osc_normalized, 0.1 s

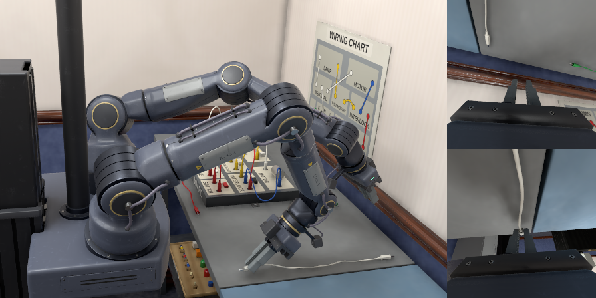R 368 -140 33, -67 -1 -74, 2 -100 0, 11. L 729 -34 135, 57 12 -81, -21 98 0, 19. Base. Camera -14 -1137 750, 26 89 -37, 96 -26 6

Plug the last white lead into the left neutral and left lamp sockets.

[0.008, -0.001, 0.014, 0.001, -0.102, 0.000, 1.00, -0.012, -0.012, -0.012, 0.006, -0.016, -0.018, 0.66, 0.000, 0.000, 0.000]
